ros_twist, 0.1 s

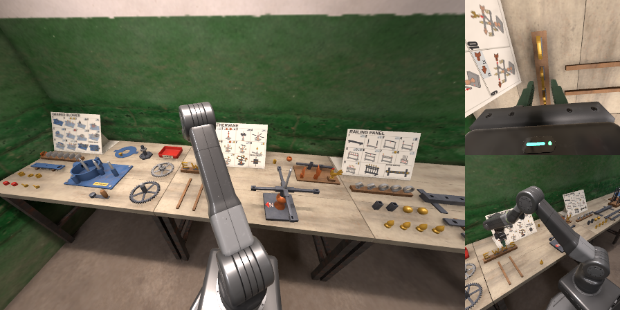R 648 279 99, 0 0 -100, -100 0 0, 34. Base. Head 7 38. Camera -82 12 736, 79 10 -61, 12 -99 0

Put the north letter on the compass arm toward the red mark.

twist: {linear: {x: 0.001, y: -0.003, z: -0.098}, angular: {x: 0.00, y: 0.00, z: 0.00}}
gripper: {position: 0.034}
cmd_vel: {linear: {x: 0.000, y: 0.000}, angular: {z: 0.00}}
head: {pan: 0.00, tilt: 0.00}
